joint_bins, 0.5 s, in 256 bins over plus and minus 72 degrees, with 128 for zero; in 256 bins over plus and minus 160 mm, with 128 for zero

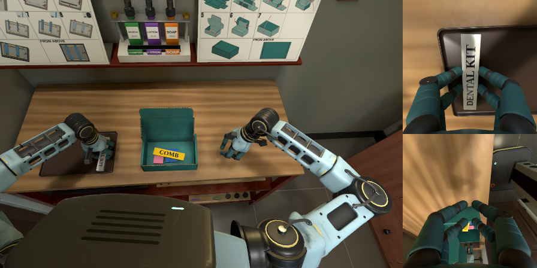R joints 54 74 -61 120 -87 76 49, 401 -225 906, 1 34 -94, -99 11 3, 6, tips 18 -11 131, 19 11 131, -19 11 131, -19 -11 131. L joints 65 57 -84 99 74 -77 -50, 465 270 798, 0 0 -100, 5 100 0, 23, tips 19 20 130, 19 -19 130, -19 -19 130, -19 20 130. Torso joints 677. Base. Camera 89 -58 1637, 47 -9 -88, -8 -100 6

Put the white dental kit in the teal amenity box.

128 128 128 128 128 128 128 13 128 128 128 128 128 128 128 128 128 128 128 128 139 133 132 137 137 115 130 17 128 128 128 128 128 128 128 128 128 128 128 128 128 128 128 128
